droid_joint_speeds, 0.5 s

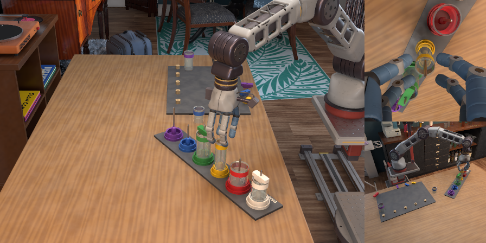R joints -43 47 56 0 77 -21, 825 489 129, 1 0 -100, 44 90 0, 34, tips 18 -26 146, 18 24 147, -18 24 146, -18 -24 146. Torso joints 344. Base. Camera 943 1577 772, -1 -88 -48, -100 0 1

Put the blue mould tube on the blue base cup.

[0.16, -0.25, 0.25, 0.00, 0.00, -0.16, 0.54, 0.000, -0.014, 0.000, 0.000, 0.014, 0.000, 0.000, 0.016, 0.000, 0.000, -0.014, 0.000, 0.000, 0.000, 0.000, 0.000]
